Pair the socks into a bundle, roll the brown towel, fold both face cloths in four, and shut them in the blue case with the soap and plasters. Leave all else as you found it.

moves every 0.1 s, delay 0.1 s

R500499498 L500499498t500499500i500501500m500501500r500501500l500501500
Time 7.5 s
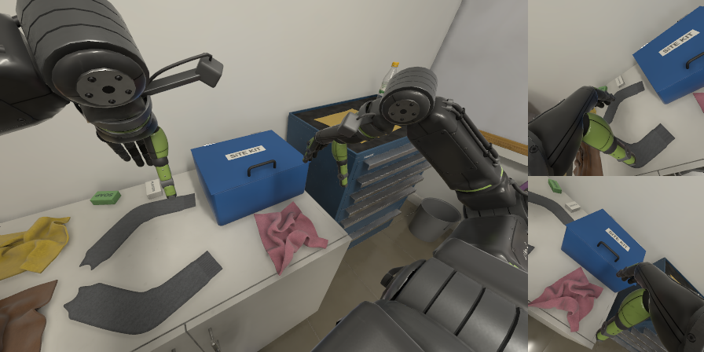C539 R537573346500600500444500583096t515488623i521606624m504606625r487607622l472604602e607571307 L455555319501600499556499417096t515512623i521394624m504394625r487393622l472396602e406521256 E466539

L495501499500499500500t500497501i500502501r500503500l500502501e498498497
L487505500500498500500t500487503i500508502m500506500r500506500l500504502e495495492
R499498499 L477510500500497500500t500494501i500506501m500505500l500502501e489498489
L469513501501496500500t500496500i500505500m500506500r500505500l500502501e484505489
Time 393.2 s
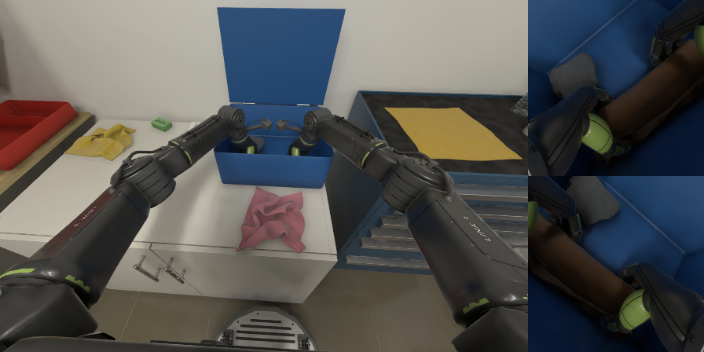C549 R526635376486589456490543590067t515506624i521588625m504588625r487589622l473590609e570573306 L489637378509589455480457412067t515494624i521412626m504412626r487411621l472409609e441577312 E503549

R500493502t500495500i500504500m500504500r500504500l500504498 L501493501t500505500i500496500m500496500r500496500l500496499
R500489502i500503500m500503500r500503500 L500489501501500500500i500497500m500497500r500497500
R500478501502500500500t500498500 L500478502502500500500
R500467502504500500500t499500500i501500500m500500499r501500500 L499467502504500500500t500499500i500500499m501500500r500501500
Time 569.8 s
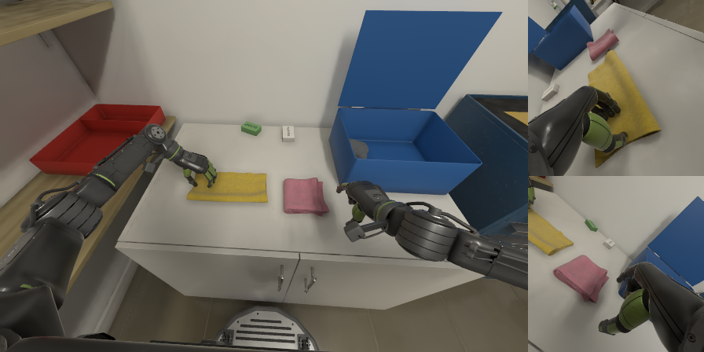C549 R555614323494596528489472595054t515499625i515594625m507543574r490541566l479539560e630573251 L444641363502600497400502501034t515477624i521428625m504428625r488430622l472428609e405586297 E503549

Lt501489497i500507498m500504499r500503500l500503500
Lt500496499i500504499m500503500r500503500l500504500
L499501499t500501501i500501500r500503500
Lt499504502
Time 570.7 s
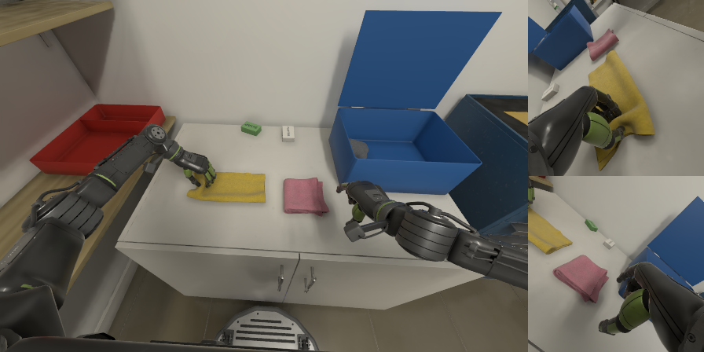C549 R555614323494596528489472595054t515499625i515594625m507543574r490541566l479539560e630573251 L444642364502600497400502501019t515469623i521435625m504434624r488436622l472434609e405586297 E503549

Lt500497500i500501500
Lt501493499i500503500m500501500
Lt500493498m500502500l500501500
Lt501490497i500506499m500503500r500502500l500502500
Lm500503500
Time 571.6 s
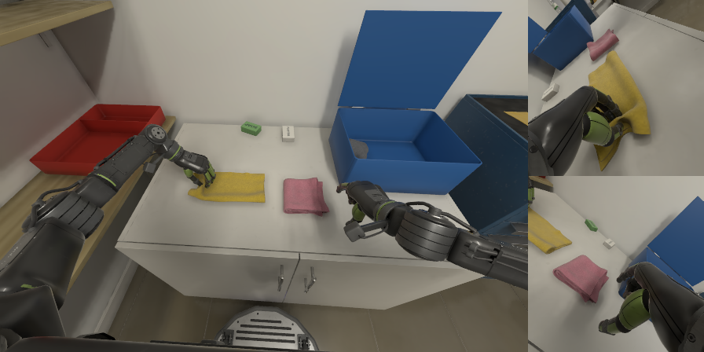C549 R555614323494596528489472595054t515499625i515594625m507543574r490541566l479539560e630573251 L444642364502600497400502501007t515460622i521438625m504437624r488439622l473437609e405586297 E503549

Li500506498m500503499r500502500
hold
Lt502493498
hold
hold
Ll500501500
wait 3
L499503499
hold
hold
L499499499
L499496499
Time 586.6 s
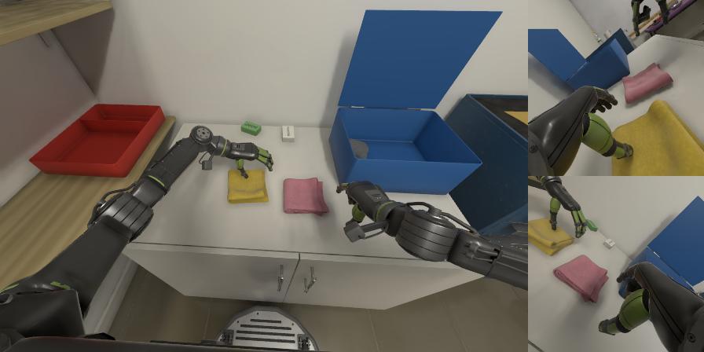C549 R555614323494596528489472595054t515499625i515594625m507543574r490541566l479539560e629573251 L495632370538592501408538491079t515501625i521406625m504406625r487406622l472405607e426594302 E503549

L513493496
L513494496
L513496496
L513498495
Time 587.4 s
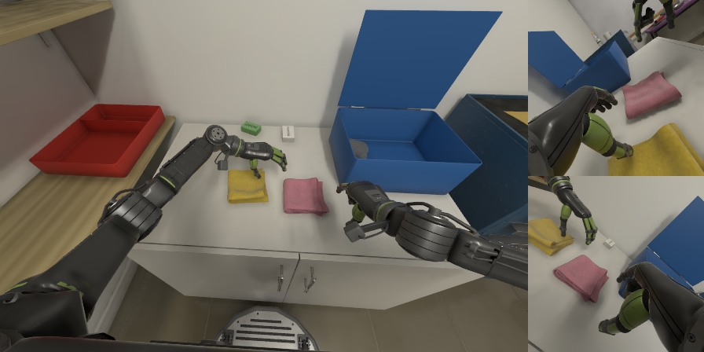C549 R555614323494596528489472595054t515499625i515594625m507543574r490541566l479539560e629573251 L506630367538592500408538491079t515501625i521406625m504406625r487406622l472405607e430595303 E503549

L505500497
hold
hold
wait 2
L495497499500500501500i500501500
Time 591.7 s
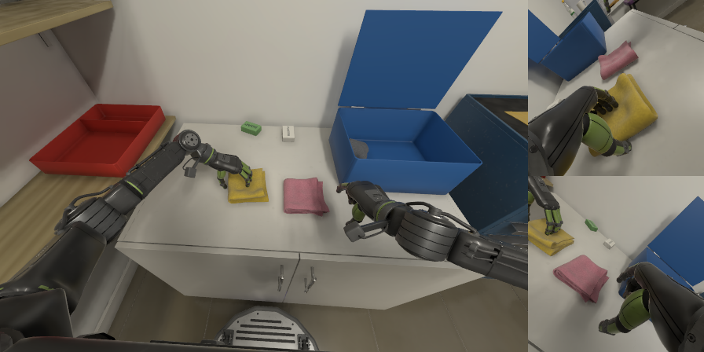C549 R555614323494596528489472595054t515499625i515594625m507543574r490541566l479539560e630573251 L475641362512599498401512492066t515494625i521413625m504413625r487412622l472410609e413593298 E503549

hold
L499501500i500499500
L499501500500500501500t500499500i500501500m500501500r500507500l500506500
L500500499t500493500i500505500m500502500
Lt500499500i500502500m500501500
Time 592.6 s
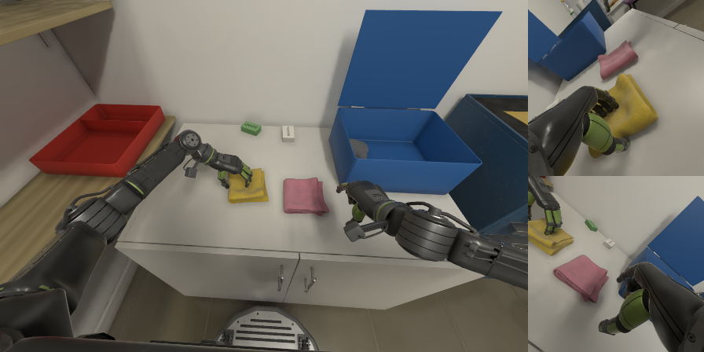C549 R555614323494596528489472595054t515499625i515594625m507543574r490541566l479539560e629573251 L475641362512599498401512493057t515488625i521416625m504415625r487419622l472418609e413593298 E503549

Lr500504500l500503500
L498501499t500489498i500510499m500506500r500506500l500505500
Lt500496500m500505500r500507500l500506500
L498502499t499500500r500505500l500504500
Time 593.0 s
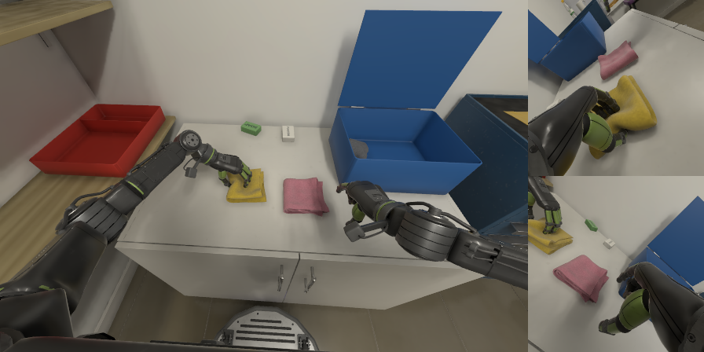C549 R555614323494596528489472595054t515499625i515594625m507543574r490541566l479539560e629573251 L475641362512599498401512493036t516473623i521424625m504421625r487423622l472422609e413593298 E503549

Lt499505501i500501500r500500499l500499500
Lt499509502i500498501m500499501r500497500l500496500
Lt500509502i500497501r500496500l500495500
Lt500507501i500497501r500496500
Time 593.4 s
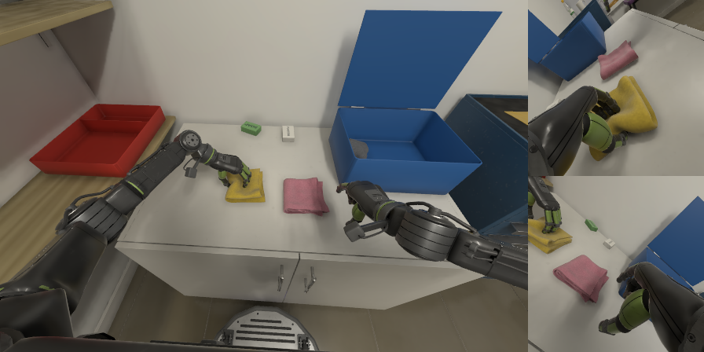C549 R555614323494596528489472595054t515499625i515594625m507543574r490541566l479539560e629573251 L475641362512599498401512492041t515480624i521425625m504423625r487424622l472422609e414593298 E503549

L499501499i500497500m500499500
Lt500501499i500497500
Li500497500
Lt500496499i500501500r500506500l500507500
Lt501490499i500505499m500502500
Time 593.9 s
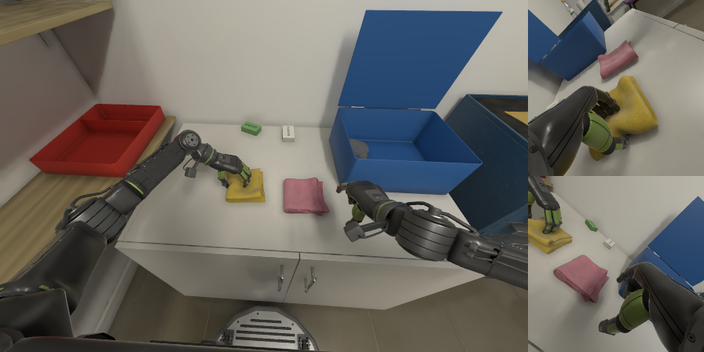C549 R555614323494596528489472595054t515499625i515594625m507543574r490541566l479539560e630573251 L475641362512599498401512492047t515484624i521423625m504422625r487421621l472419609e413593298 E503549

Lt501485498i500508499m500504500
Lt501484498i500509499m500504500r500503500
Lt501488498i500509499m500504500r500503500l500502500
Lt500493499m500504500r500505500l500503500
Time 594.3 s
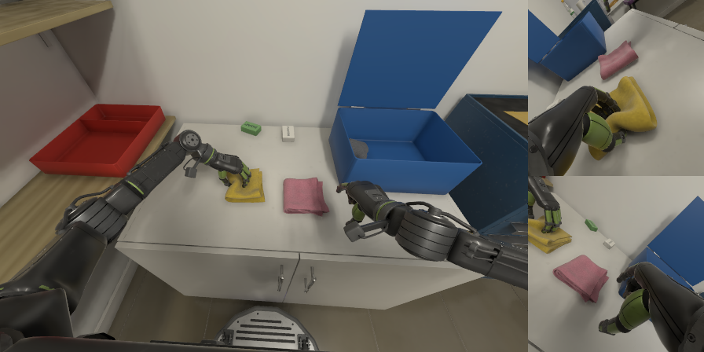C549 R555614323494596528489472595054t515499625i515594625m507543574r490541566l479539560e629573251 L475641362512599498401512492030t516471623i521428625m504425625r487427622l472426609e413593298 E503549

Lt500494499i499507499m500505500r500505500l500504500
Lt500496499r500505500l501504500
Lt500493498i500508499m500505499r500504500l501504500
Lr500504500
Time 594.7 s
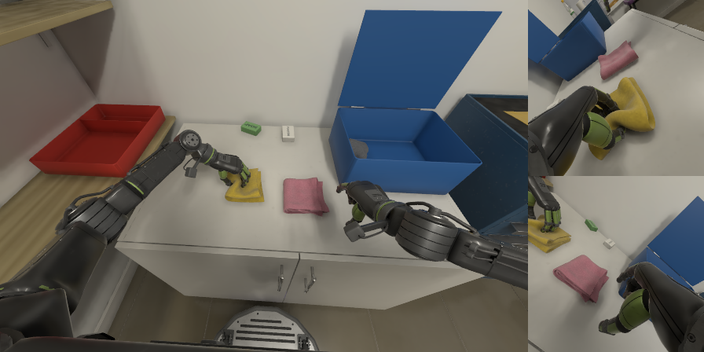C549 R555614323494596528489472595054t515499625i515594625m507543574r490541566l479539560e629573251 L475641362512599498401512492022t516467622i521432625m504429625r487431622l472430609e413593298 E503549

Lt500492498i500508499m500504499
Lt500491498m500504500r500503500l500501500
L498502499i500508498r500503500l500502500
Lt500491497m500505499r500504499
Lt500491497i500509498l500502500
L498502499
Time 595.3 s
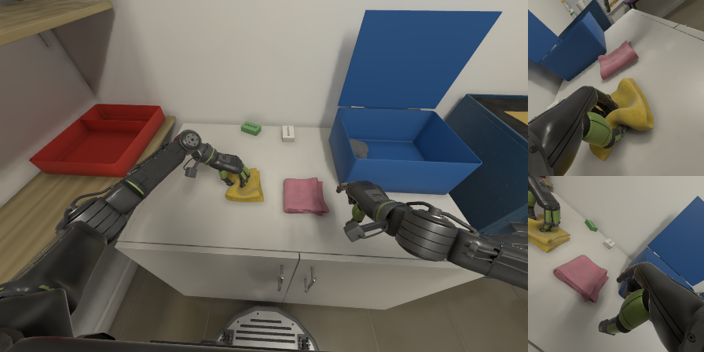C549 R555614323494596528489472595054t515499625i515594625m507543574r490541566l479539560e629573251 L475641362512599498401512493016t517465622i521434625m504432625r487435622l473435609e413593298 E503549

Lm500504499l500501500
Lt499491497r500503500l500501500
Lm500504499
L498501499
Lt499490497
L498502499m500504499
Li500508498l500501500
Li500509498
Lr500503499
Lm500504499
hold
Lm500504499
Lt500489496
hold
Lm500504499
L498500499500500500500t499489497
L498497499500500499500
L498493499500500498500l500501500
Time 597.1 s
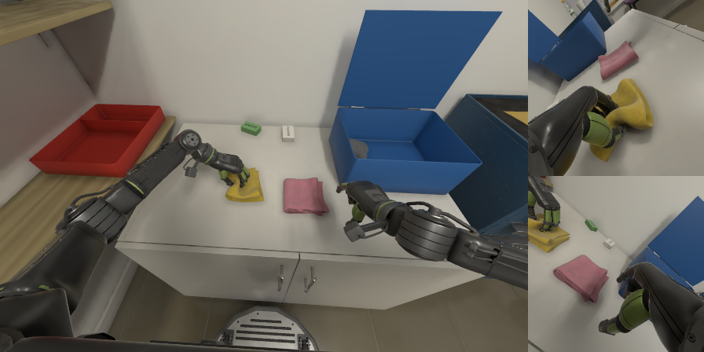C549 R555614323494596528489472595054t515499625i515594625m507543574r490541566l479539560e629573251 L475640362512599498401512493015t517464623i521436625m504434625r487437622l472437609e413593298 E503549

L499488499500500496500i499510497m500505499r501503500
L500484499500500495500t500489496l500501500
L500483499500500495500
L500482499501499494500t500488496l500501500
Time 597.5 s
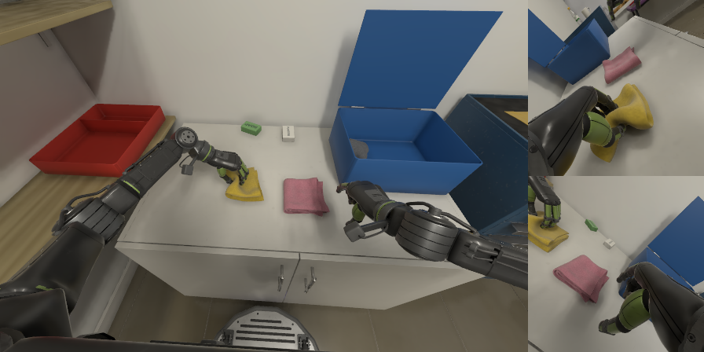C549 R555614323494596528489472595054t515499625i515594625m507543574r490541566l479539560e630573251 L475636362517599498402517493014t517464623i521436625m504435625r487439622l472438609e412593297 E503549

L501482499501498494500r500502499
L502482499500497494500
L502482499500497494500
L502483499501496494500
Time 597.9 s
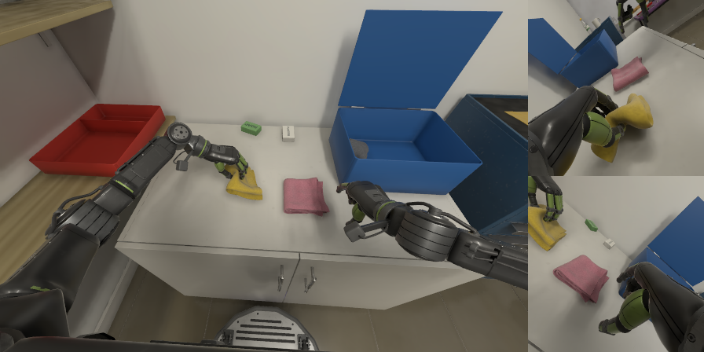C549 R555614323494596528489472595054t515499625i515594625m507543574r490541566l479539560e630573251 L476629362525597499404525490013t517464623i521436625m504435625r487439622l472439609e410592296 E503549

L502485499501496495500
L502488498501496496500r500502500
L501491498500497497500
L500494499500498498500
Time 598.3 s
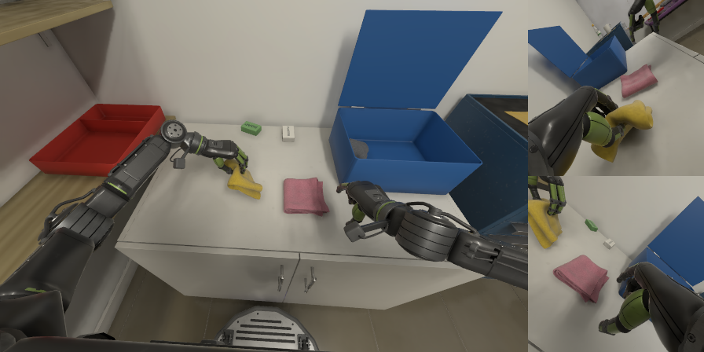C549 R555614323494596528489472595054t515499625i515594625m507543574r490541566l479539560e630573251 L478623362532595502406532485013t517464623i521436625m504435625r487439622l472439609e408593294 E503549

hold
hold
hold
L500495499501498499500
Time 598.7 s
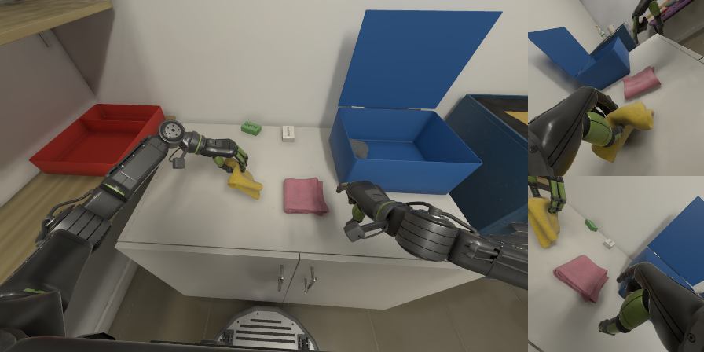C549 R555614323494596528489472595054t515499625i515594625m507543574r490541566l479539560e630573251 L478621362534594502407534483013t517464623i521436625m504435625r487440622l472439609e407593294 E503549

L500490499501495498500
L499485499501492497500
L499482498501490497500
L498480499501489497500e486495492
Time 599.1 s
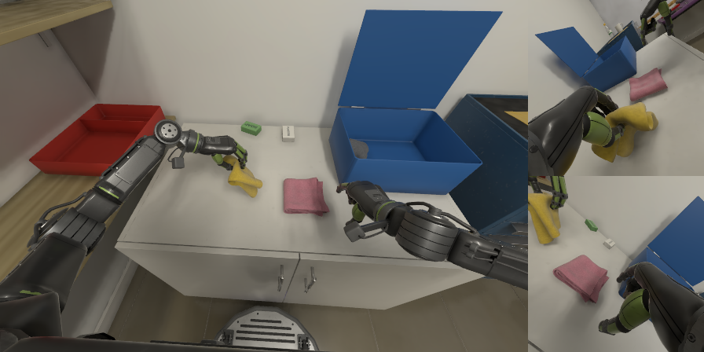C549 R555614323494596528489472595054t515499625i515594625m507543574r490541566l479539560e630573251 L478617362536593506410536476013t516463623i521436625m504435625r487439622l472439609e405593292 E503549

L499479499501488497500
L499478500501487497500m500505498
L499479500501487497500
L498479500501487497500
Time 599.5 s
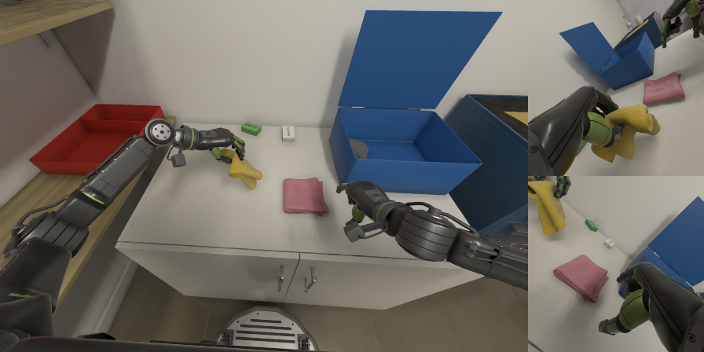C549 R555614323494596528489472595054t515499625i515594625m507543574r490541566l479539560e630573251 L478608363538591514417540461013t515463623i521437625m504435625r487439622l472439609e399591288 E503549

L499479500501487498500
L499479501501487498500
L499479501501487498500
L497479502501487499500
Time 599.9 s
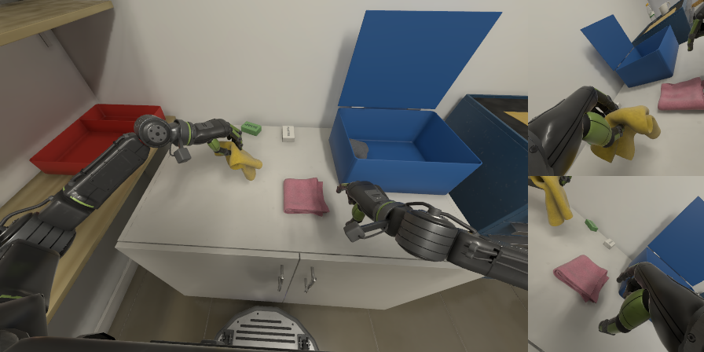C549 R555614323494596528489472595054t515499625i515594625m507543574r490541566l479539560e630573251 L477600364537590523428543446012t515463623i521437625m504435625r487439622l472439609e395589287 E503549

L496479502501487499500
L496480503501487499500
L495481503501487499500
L495480504501487499500
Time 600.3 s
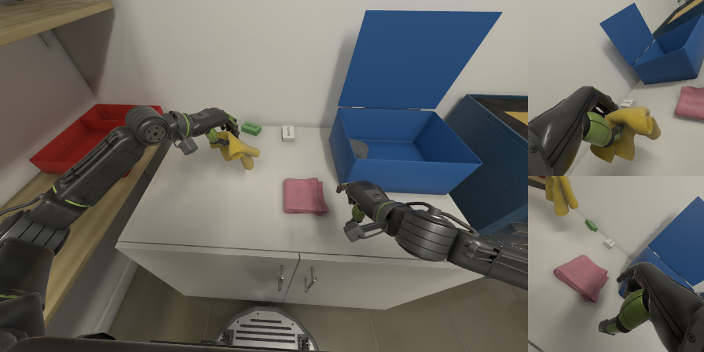C549 R555614323494596528489472595054t515499625i515594625m507543574r490541566l479539560e630573251 L476591365533589531440545434012t514463623i521437625m504435625r487439622l472439609e394587287 E503549

L494480505501487499500
L493481505501487499500
L493482505501487499500
L492481506501487500500
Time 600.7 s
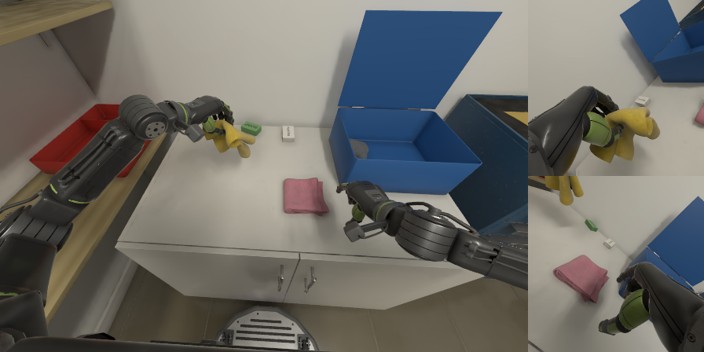C549 R555614323494596528489472595054t515499625i515594625m507543574r490541566l479539560e630573251 L473584368527589537454546424012t514464623i521437625m504436625r487439622l472439609e395586289 E503549

L492481506501487500500
L492484505501488500500
L493486505501490500500
L494489504500492500500
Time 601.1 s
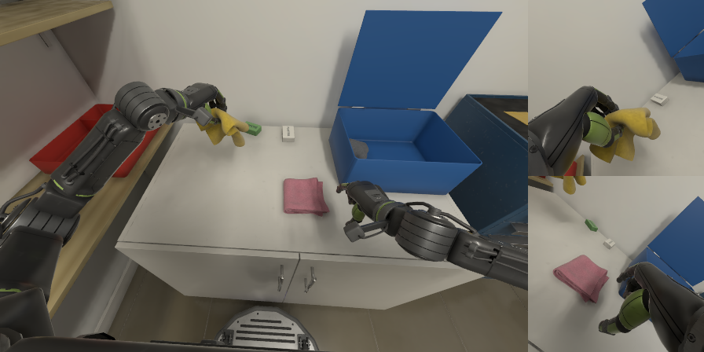C549 R555614323494596528489472595054t515499625i515594625m507543574r490541566l479539560e630573251 L469577371520588543469547418012t514464623i521437625m504436625r487439622l472439609e398584292 E503549

L496492503500494500500i500509498
L498496501
L499498499l500501500
Lt503487496r500503499
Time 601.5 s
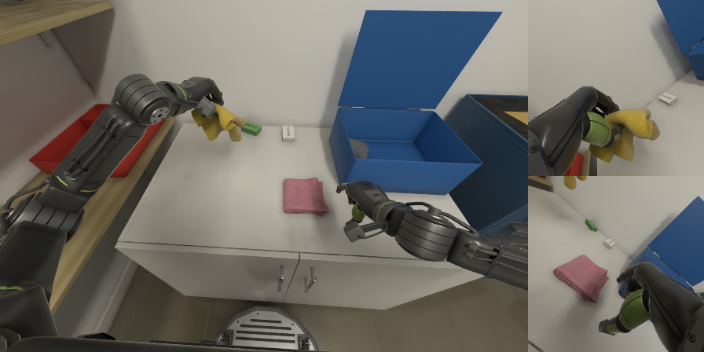C549 R555614323494596528489472595054t515499625i515594625m507543574r490541566l479539560e630573251 L468574373517588544474547416012t513464623i521438625m504436625r487439622l472439609e399583294 E503549

hold
Li499509497m501505499
hold
Ll500501500
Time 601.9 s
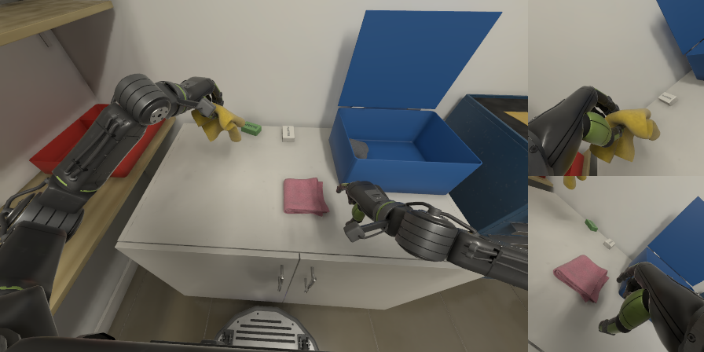C549 R555614323494596528489472595054t515499625i515594625m507543574r490541566l479539560e630573251 L468574372517588544474547416012t513464623i521438625m504436625r487440622l472440609e399583294 E503549

B500499499
Lm500505498 B500495492
B500488481
B501479468
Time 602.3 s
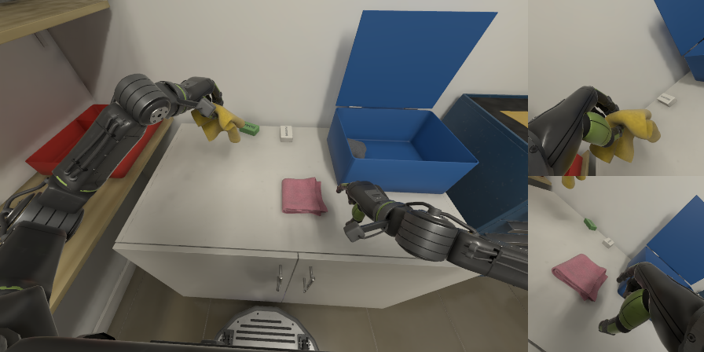C549 R556614323494596528489472595054t515499625i515594625m507543574r490541566l479539560e630573252 L468574372518588544474547416012t513464623i521438625m504436625r487440622l472441609e399583293 E503549

B501472457
B500465447
B499459438
B499455432
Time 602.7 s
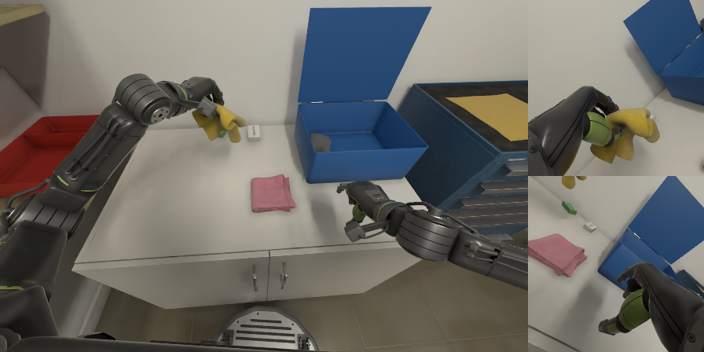C549 R556614323494596528489472595054t515499625i515594625m507543574r490541566l479539560e628573253 L468574372517588544474547416012t514464623i521438625m504437625r487441622l472441609e396583291 E503549

B499453426
B498451423
B498450422
B499450424
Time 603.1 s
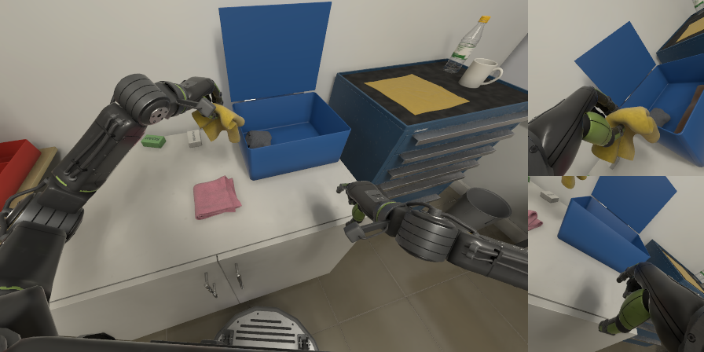C549 R555614323494596528489472595054t515499625i515594625m507543574r490541566l479539560e626573254 L468574372517588544474547416012t516464623i520438625m504437625r487441622l472441609e395583290 E503549

B499452427
B499456432
B499461439
Lr500501500 B500466448
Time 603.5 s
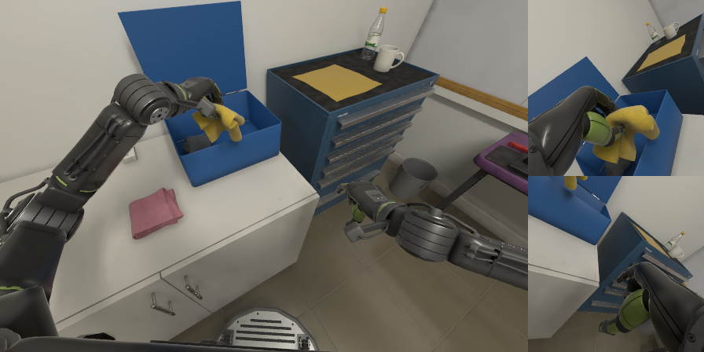C549 R555614323493596528489472595054t515499625i515594625m507543574r490541566l479539560e626573253 L468574372517588544474547416011t517464623i520438625m504437625r487442622l472441609e395583291 E503549

B500473458
B500480469
B500488481
hold
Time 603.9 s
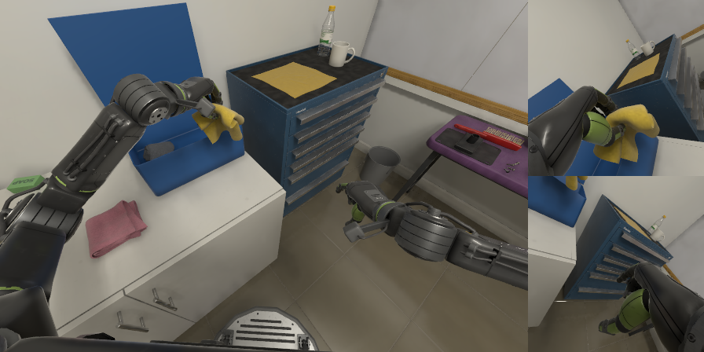C549 R554614323493596528489472595054t515499625i515594625m507543574r490541566l479539560e627574252 L467574372517588544474547416011t517464623i520438625m504437625r487442622l472441609e397583293 E503549

hold
B500500500
hold
hold
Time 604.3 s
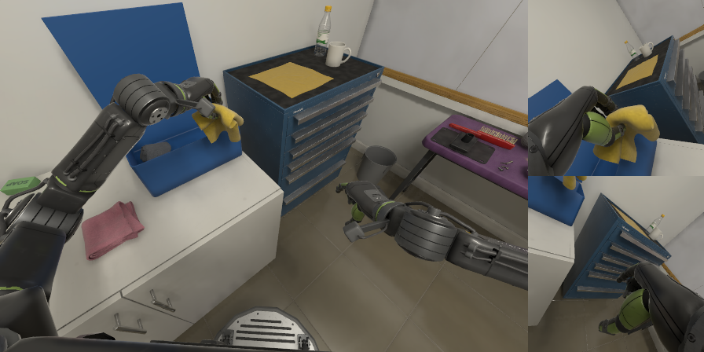C549 R555614323494596528489472595054t515499625i515594625m507543574r490541566l479539560e630574251 L468574372517588544474547416011t517464623i520438625m504437625r487442622l472441609e400583294 E503549

hold
hold
hold
hold
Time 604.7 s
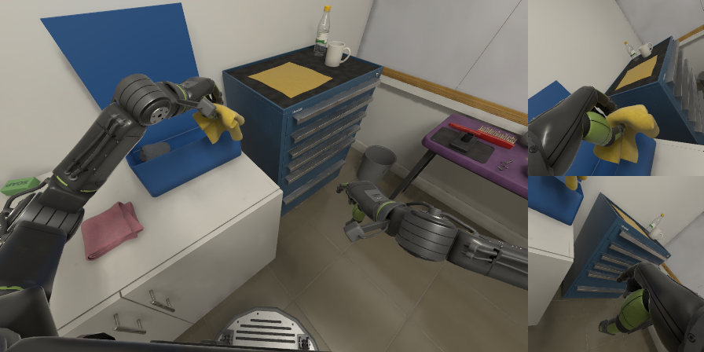C549 R555614323494596528489472595054t515499625i515594625m507543574r490541566l479539560e629573251 L468574372517588544474547416011t517464623i520438625m504437625r487442622l472441609e399583294 E503549

hold
hold
hold
hold
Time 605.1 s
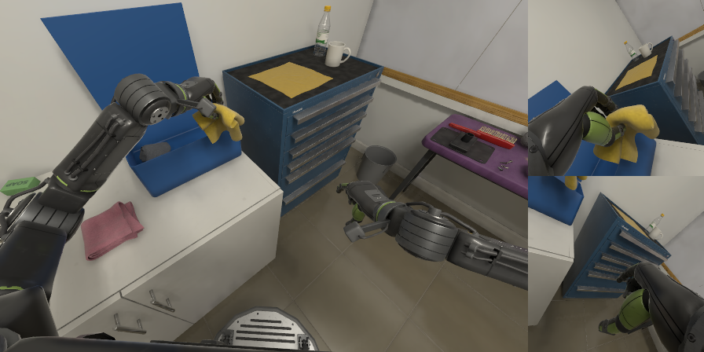C549 R555614323494596528489472595054t515499625i515594625m507543574r490541566l479539560e630573251 L468574372517588544474547416011t517464623i520438625m504437625r487442622l472441609e399583294 E503549

hold
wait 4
B502501500
B512504500
B526509500
